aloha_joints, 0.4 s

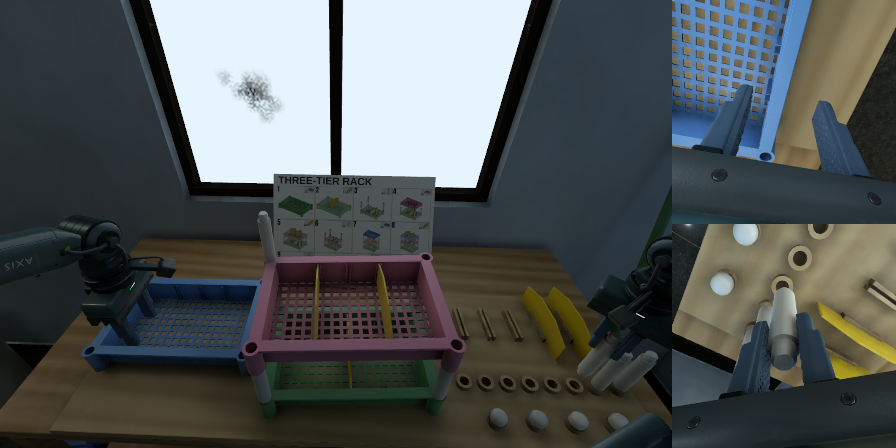R joints 90 110 -113 101 -95 67 -118, 237 -582 166, 1 0 -100, 93 36 1, 22. L joints 89 19 -118 59 -76 66 -77, 583 168 159, 0 0 -100, -92 40 0, 50. Torso joints 482. Base. Head -22 37. Camera 110 -32 665, 75 -29 -60, -37 -93 0
[1.557, 0.339, -2.052, 1.022, -1.320, 1.153, -1.343, 0.46, 1.566, 1.912, -1.966, 1.770, -1.651, 1.173, -2.065, 0.20, 0.482, 0.000, 0.000, 0.000, -0.376, 0.640]

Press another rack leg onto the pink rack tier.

[1.557, 0.339, -2.052, 1.023, -1.320, 1.152, -1.342, 0.46, 1.556, 1.921, -1.770, 2.027, -1.660, 1.374, -1.826, 0.00, 0.482, 0.000, 0.000, 0.000, -0.376, 0.640]
